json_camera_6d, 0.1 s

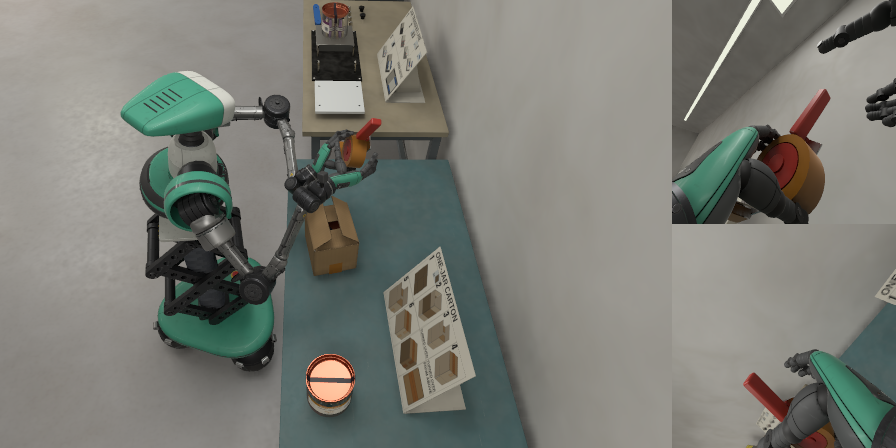R 59 -216 1407, 20 -88 43, 95 28 14, 96, tips 15 -12 123, 21 106 124, 4 107 125, -13 107 122, -28 105 102. L 53 -236 1577, 97 -11 19, 3 93 37, 96, tips 15 8 124, 20 -113 119, 3 -110 123, -13 -107 121, -28 -106 101. Base. Camera 2209, 4 -64 -77
{"right": {"position": [0.059, -0.216, 1.407], "rotation": [0.244, -0.376, -0.894, 0.950, 0.280, 0.141], "gripper": 0.096, "thumb": [0.015, -0.012, 0.123], "index": [0.021, 0.106, 0.124], "middle": [0.004, 0.107, 0.125], "ring": [-0.013, 0.107, 0.122], "little": [-0.028, 0.105, 0.102]}, "left": {"position": [0.053, -0.236, 1.577], "rotation": [0.220, 0.357, -0.908, 0.033, 0.928, 0.372], "gripper": 0.096, "thumb": [0.015, 0.008, 0.124], "index": [0.020, -0.113, 0.119], "middle": [0.003, -0.110, 0.123], "ring": [-0.013, -0.107, 0.121], "little": [-0.028, -0.106, 0.101]}, "base": [0.000, 0.000, 0.000]}

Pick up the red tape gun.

{"right": {"position": [0.058, -0.216, 1.407], "rotation": [0.244, -0.377, -0.894, 0.950, 0.279, 0.141], "gripper": 0.096, "thumb": [0.015, -0.012, 0.123], "index": [0.021, 0.106, 0.124], "middle": [0.004, 0.107, 0.125], "ring": [-0.013, 0.107, 0.122], "little": [-0.028, 0.105, 0.102]}, "left": {"position": [0.040, -0.232, 1.559], "rotation": [0.203, 0.301, -0.932, 0.201, 0.919, 0.340], "gripper": 0.089, "thumb": [0.015, -0.020, 0.127], "index": [0.018, -0.100, 0.123], "middle": [0.004, -0.099, 0.124], "ring": [-0.012, -0.104, 0.122], "little": [-0.028, -0.107, 0.101]}, "base": [0.000, 0.000, 0.000]}
